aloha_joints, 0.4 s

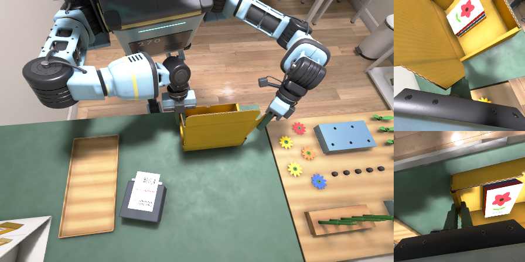R joints 135 16 -102 115 -101 84 -69, 460 -29 64, 32 -7 -94, 20 98 -1, 9. L joints 106 47 -58 93 -89 82 -104, 601 218 131, 23 -45 -86, -49 71 -50, 0. Torso joints 329. Base. Camera 785 -102 707, -38 17 -91, 33 94 4
[1.849, 0.825, -1.004, 1.627, -1.559, 1.436, -1.816, 0.00, 2.350, 0.280, -1.788, 2.001, -1.760, 1.464, -1.203, 0.08, 0.329, 0.000, 0.000, 0.000]

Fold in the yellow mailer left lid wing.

[1.851, 0.843, -1.066, 1.973, -1.827, 1.412, -1.499, 0.00, 2.342, 0.278, -1.796, 2.002, -1.771, 1.455, -1.206, 0.05, 0.329, 0.000, 0.000, 0.000]
